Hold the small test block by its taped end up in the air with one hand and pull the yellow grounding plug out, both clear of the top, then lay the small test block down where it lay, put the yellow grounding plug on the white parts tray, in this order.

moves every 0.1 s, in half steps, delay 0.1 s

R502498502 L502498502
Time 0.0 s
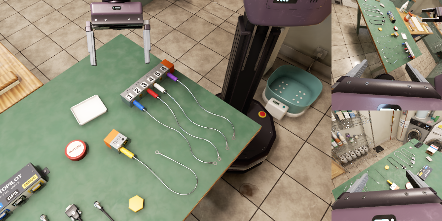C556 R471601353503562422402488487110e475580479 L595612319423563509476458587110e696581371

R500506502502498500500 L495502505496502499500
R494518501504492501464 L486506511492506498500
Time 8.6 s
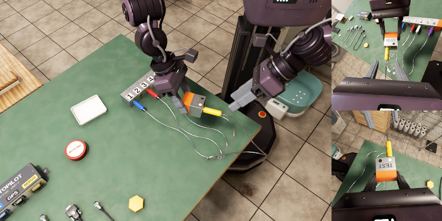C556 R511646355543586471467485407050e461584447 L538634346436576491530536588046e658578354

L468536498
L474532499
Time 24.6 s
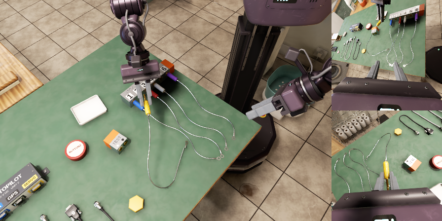C556 R476658365507584446401499485014e472584476 L551637341431572505554546571040e672580357

R403508536500548500500e515502519
R403512536500548500500e510506512
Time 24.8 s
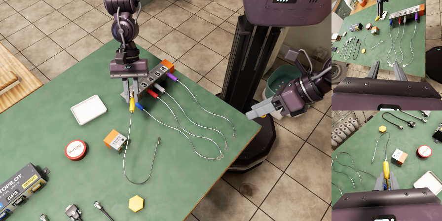C556 R465658369498584445400499502014e475584480 L551637341431572505554546571040e672580357

R403514536500546500500e503502507
R406520534500546500500e498504498
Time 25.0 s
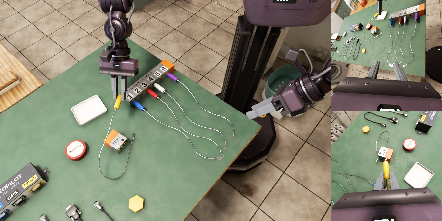C556 R454660372488584447402499521014e476585481 L551637341431572505553546571040e672580357

R407524535500546500500e495510495
R416524532500540500500
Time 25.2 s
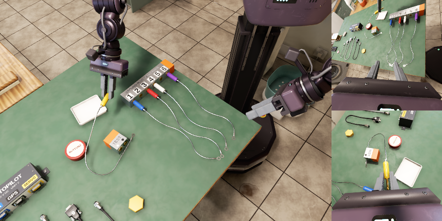C556 R443663376479584450408500538014e477585482 L551637341431573505554546571040e672580357

R431524529500534500500
R449518522500528502500
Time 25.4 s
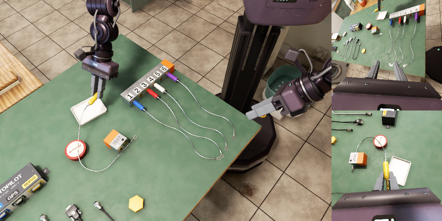C556 R433666380472584454415500552014e476586481 L551637341431573505554546571040e672579357

R466512518500518502500
R480506510500510502500
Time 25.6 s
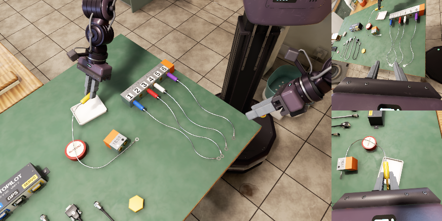C556 R428668382468584456420500560014e475586480 L551637341431573505554546571040e672579357

R493500505
R502498502500502500500
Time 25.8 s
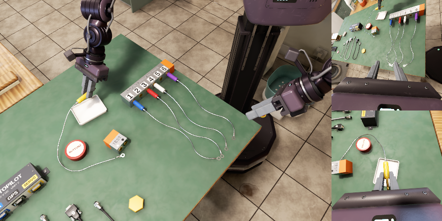C556 R424669383465584458424500565014e475586479 L551637341431573505554546571040e672579357

hold
hold
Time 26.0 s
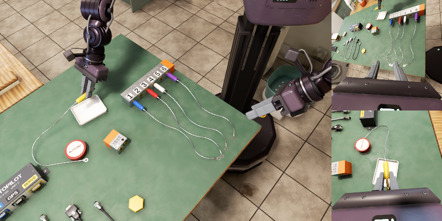C556 R424669383464584459424500565014e475586479 L551637341431573505554546571040e672579357

hold
R499510496e493508486
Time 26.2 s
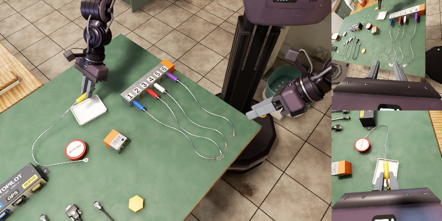C556 R424669383464584459424500565014e475586479 L551637341431572505553546571040e672579357

R496524489e488514479
R497540485 L502498502
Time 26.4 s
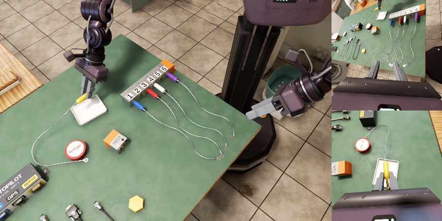C556 R424670383464584459424500565014e474587478 L551637341431572504553546571040e672580357

R497548485
R499546494
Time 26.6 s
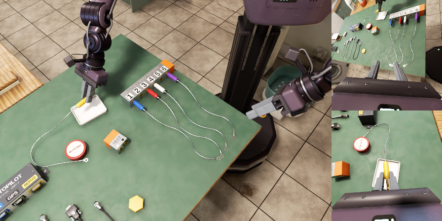C556 R423673381464584459424500565014e472588475 L551637341431572504553546571040e672579357

R502532500
R504522503
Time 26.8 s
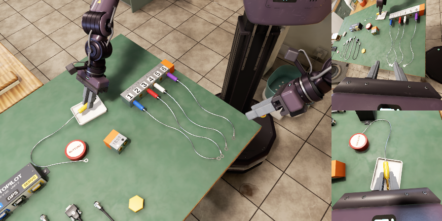C556 R422681380464584459424500565014e470588473 L551637341431573505554546571040e672579357

R501516504
R502508502
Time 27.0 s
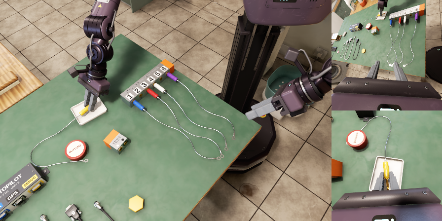C556 R423683380464584459424500565014e470588471 L551637341431573505554546571040e672579357

hold
hold
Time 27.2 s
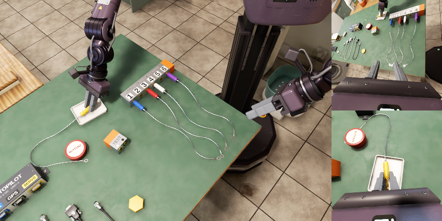C556 R422685380464584459424500565014e469588471 L551637341431572504553546571040e672579357

hold
R502498502500500500524
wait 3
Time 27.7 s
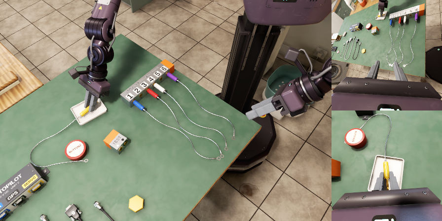C556 R422685380464584459424500565014e469588471 L551637341431573505553546571040e672579357

hold
hold
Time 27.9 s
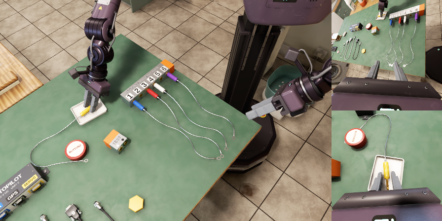C556 R422685380464584459424500565031e469588471 L551637341431573505553546571040e672579357

hold
hold
R504488503
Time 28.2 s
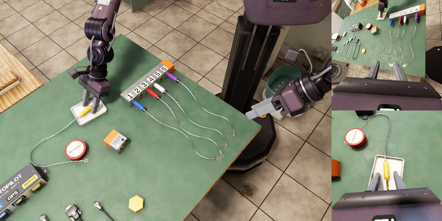C556 R422685380464584459424500565038e469588471 L551637341431573505554546571040e672579357

R507476505e506506509
R510460510
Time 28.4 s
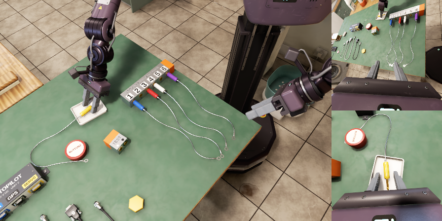C556 R423684380464584459424500565038e470588471 L551637341431573505554546571040e672579357

R511444514
R516432520
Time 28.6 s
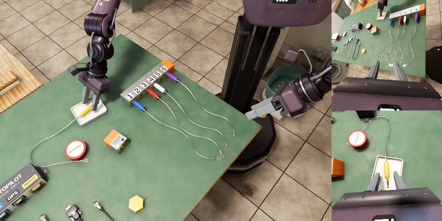C556 R423680381464584459424500565038e471588474 L551637341431573505554546571040e672580357

R523424527e527492538
R525424529e529494538
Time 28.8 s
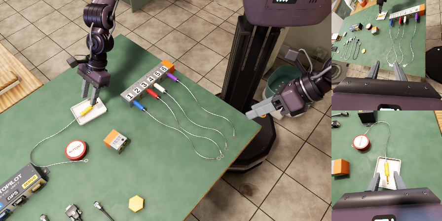C556 R425673383464584459424500565038e474587478 L551637341431572505553546571040e672580357

R524434525e524496531
R518450520
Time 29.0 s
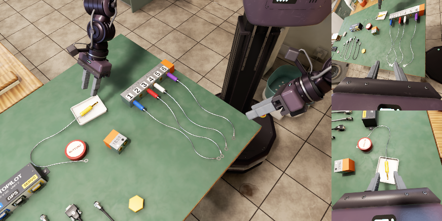C556 R428664386464584459424500565038e478586483 L551637341431572505554546571040e672580357

R513466515
R508480510
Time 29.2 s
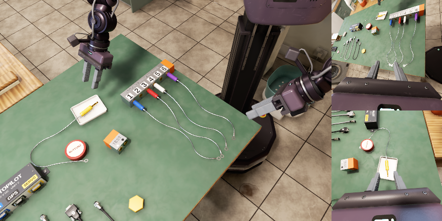C556 R430658388464584459424500565038e480585486 L551637341431572505554546571040e672579357

hold
R502496502
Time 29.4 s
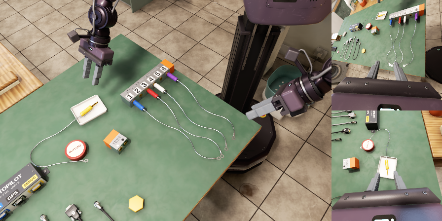C556 R431656389464584459424500565038e481585487 L551637341431573505554546571040e671579357

hold
hold
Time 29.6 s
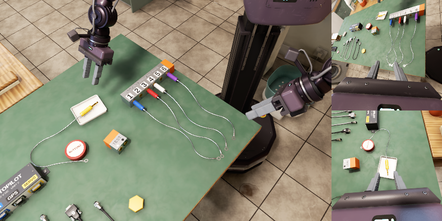C556 R430656389464584459424500565038e481585487 L551637341431573505554546571040e671579357

hold
hold
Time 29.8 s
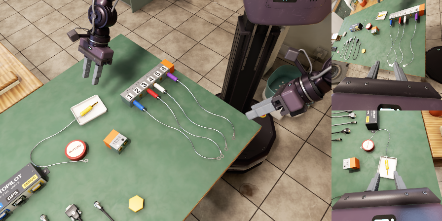C556 R430656389464584459424500565038e481585487 L551637341431573505554546571040e671579357

hold
hold
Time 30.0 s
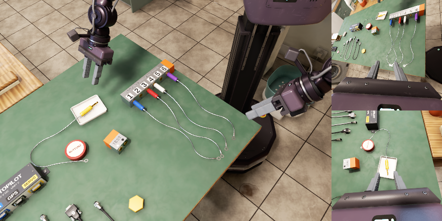C556 R430656389464584459424500565038e481585487 L551637341431572505554546571040e671579357

hold
hold
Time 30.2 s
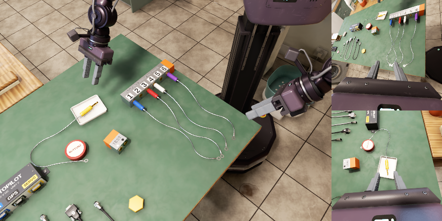C556 R430656389464584459424500565038e481585487 L551637341431573505554546571040e671579357

done
